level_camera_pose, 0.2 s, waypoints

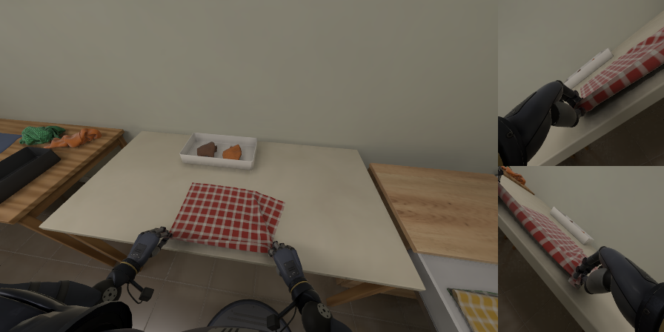R 88 648 196, -17 85 50, -27 -52 81, 0, tips 9 52 119, 23 49 123, 3 62 128, -13 50 122, -27 52 110. L -313 646 253, 15 82 55, -21 57 -80, 0, tips 15 -51 120, 22 -56 125, 4 -55 124, -12 -51 122, -28 -53 109. Base. Head 8 45. Camera 1480, 0 71 71, 100 0 0
R522662299483585550473448581000t500500500i500500500m500500500r500500500l500500500 L422662313515582555479557420000t500500500i500500500m500500500r500500500l500500500 B500500500 E500500

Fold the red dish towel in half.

R522664296484586548472449582000t510524485i496487493m502482492 L421663310514583554479556420000t505474484i497520491m501509496r500499500 E500499
